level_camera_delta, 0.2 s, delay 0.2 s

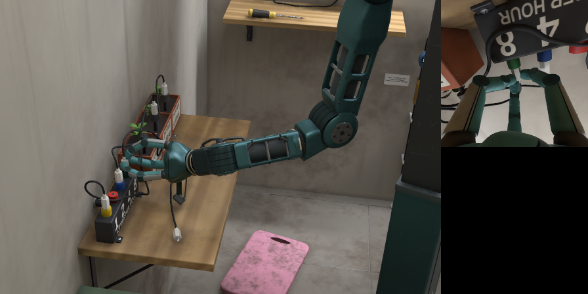R -199 853 1305, -99 5 17, -15 -71 -69, 4, tips 0 -6 146, 17 10 152, -5 3 148. Base. Camera 955, 1 53 85, 100 -2 0

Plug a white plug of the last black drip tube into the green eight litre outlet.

R499498502500500501502t500498500i502500500m499501500 B500500500
